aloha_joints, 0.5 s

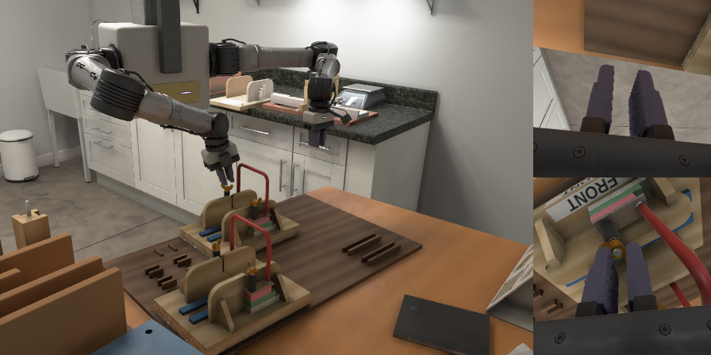R joints 91 11 -115 120 -111 56 -56, 341 50 179, 5 24 -97, 15 96 24, 12. L joints 95 78 -106 127 84 -81 -126, 378 374 250, 0 0 -100, 9 -100 0, 18. Torso joints 533. Base. Camera 1475 -659 698, -74 56 -36, 60 80 3
[1.656, 1.370, -1.853, 2.220, 1.461, -1.407, -2.195, 0.19, 1.591, 0.198, -2.013, 2.103, -1.944, 0.984, -0.971, 0.13, 0.533, 0.000, 0.000, 0.000]

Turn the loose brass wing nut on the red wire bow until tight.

[1.662, 1.371, -1.849, 2.222, 1.467, -1.414, -2.196, 0.19, 1.677, 0.142, -2.127, 2.090, -1.935, 0.849, -1.676, 0.13, 0.530, 0.000, 0.000, 0.000]
